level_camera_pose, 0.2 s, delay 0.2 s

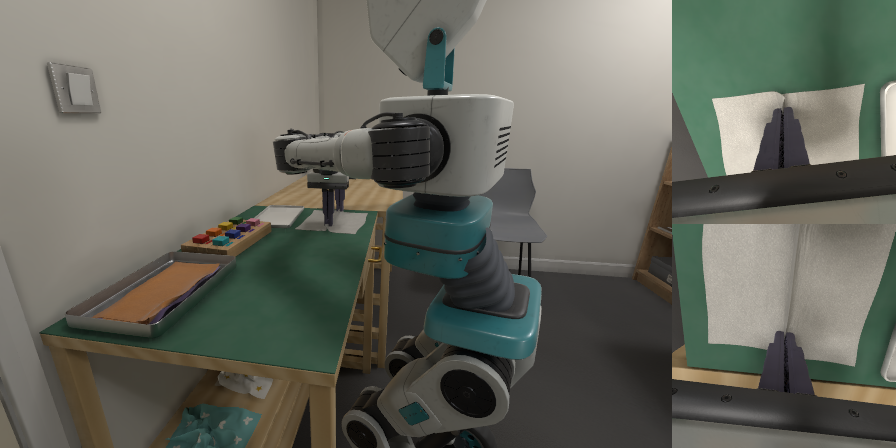R 13 332 1236, 0 100 1, -98 -1 21, 2. L -27 332 1051, 0 100 1, -98 0 20, 2. Base. Camera 357, 0 31 95, 100 1 0
R503583559500600501402499521002 L493583513500600501402500520002 B500500500

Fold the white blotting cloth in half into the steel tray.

R503568559498600500402498520000 L493568513498600501402498520000
